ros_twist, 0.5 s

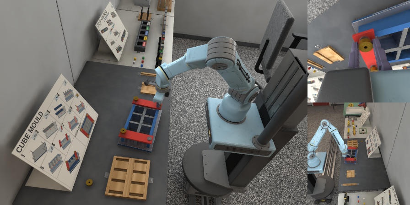R 468 22 94, 0 0 -100, 23 97 0, 27. Base. Camera 511 857 928, -1 -70 -71, -99 -8 10

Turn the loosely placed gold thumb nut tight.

twist: {linear: {x: -0.001, y: 0.000, z: 0.000}, angular: {x: 0.00, y: 0.00, z: -0.01}}
gripper: {position: 0.038}
cmd_vel: {linear: {x: 0.000, y: 0.000}, angular: {z: 0.000}}
